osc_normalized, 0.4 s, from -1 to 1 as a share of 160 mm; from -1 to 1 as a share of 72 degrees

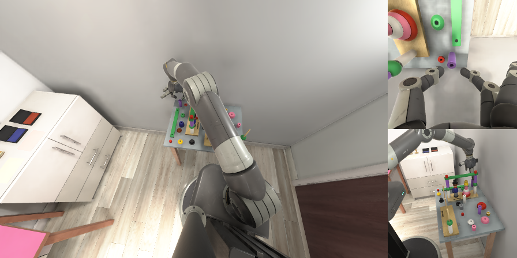R 625 499 113, 13 1 -99, -10 99 0, 37, tips 0 -31 176, 30 125 157, 0 29 178, -30 125 157. Camera 2 177 870, 46 15 -88, 31 -95 0

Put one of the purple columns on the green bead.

[0.001, 0.003, -0.044, -0.002, -0.001, -0.002, 0.51, 0.000, 0.000, 0.000, 0.000, 0.000, 0.000, 0.000, 0.000, 0.000, 0.000, 0.000, 0.000]
